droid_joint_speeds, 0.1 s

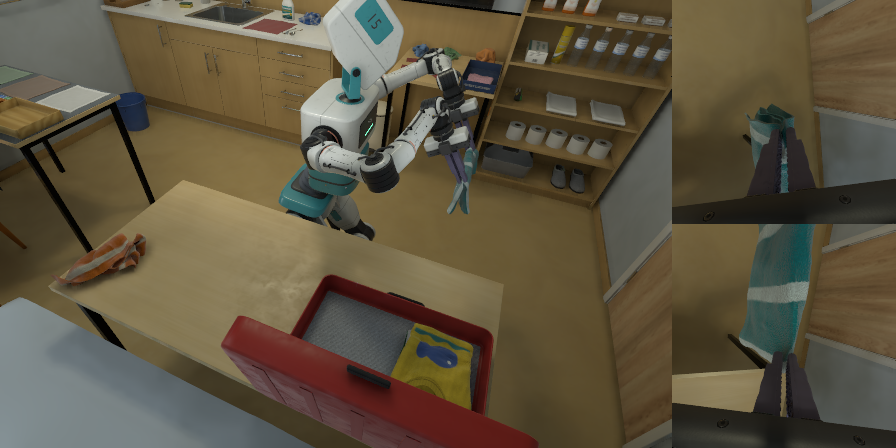R joints 111 35 -83 112 82 -91 -14, 505 -107 271, 54 5 -84, 84 -1 54, 7. L joints 116 35 -89 110 86 -86 -15, 507 101 270, 53 -6 -85, 85 -1 53, 8. Torso joints 264. Base. Camera 458 -1168 968, -25 68 -69, 93 37 3

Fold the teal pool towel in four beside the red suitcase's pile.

[0.01, 0.01, 0.00, 0.01, 0.00, 0.00, 0.01, 0.96, 0.01, 0.00, 0.00, 0.01, 0.00, -0.01, 0.01, 0.95, 0.000, 0.268, 0.000, 0.00]
